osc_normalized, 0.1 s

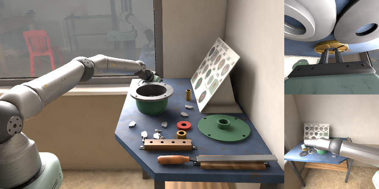R 813 -406 16, 52 -48 -71, 68 73 0, 21. Camera -461 -428 553, 91 9 -41, 8 -100 -5

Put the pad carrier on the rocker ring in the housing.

[0.001, 0.000, 0.087, 0.000, 0.000, 0.000, 0.55]
